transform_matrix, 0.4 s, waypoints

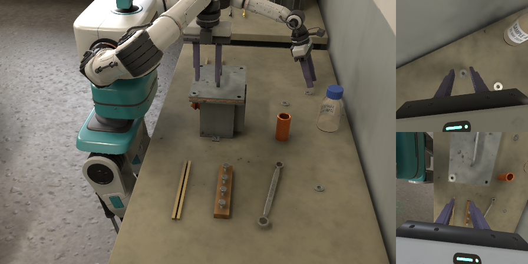R 350 -175 1174, 0 0 -100, 100 -2 0, 47. L 719 261 942, 35 -11 -93, -28 -96 0, 46. Base. Camera 476 -1282 1784, -11 80 -59, 99 14 0
right matrix: 0.015 1.000 0.002 0.350 1.000 -0.015 0.003 -0.175 0.003 0.002 -1.000 1.174; gripper: 0.047
left matrix: 0.893 -0.277 0.354 0.719 -0.256 -0.961 -0.106 0.261 0.369 0.005 -0.929 0.942; gripper: 0.046
base: 0.000 0.000 0.000

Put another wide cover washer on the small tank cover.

left matrix: 0.891 -0.280 0.357 0.720 -0.259 -0.960 -0.106 0.259 0.373 0.001 -0.928 0.901
